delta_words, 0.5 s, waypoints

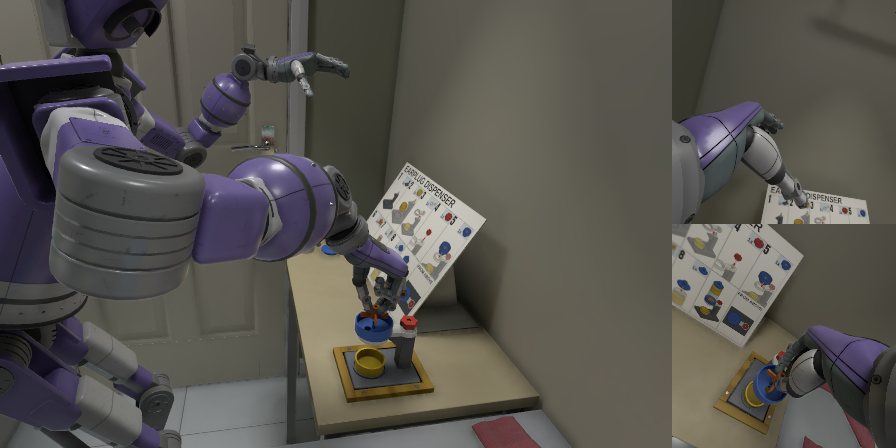R 86 386 561, -1 100 0, 98 1 21, 5, tips 15 38 124, 24 58 125, 6 57 125, -10 42 58. L -17 80 1060, 70 41 -58, -70 52 -48, 96, tips 15 12 123, 21 -106 124, 4 -106 125, -13 -107 122. Base. Camera 532, 2 40 92, 100 -6 0

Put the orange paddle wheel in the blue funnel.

R down 4 near 1 tipaway 1 ccw 8 tipright 1 close 5t499506498i499497499m501498499r500500501 L right 0 tipaway 0 B500500500
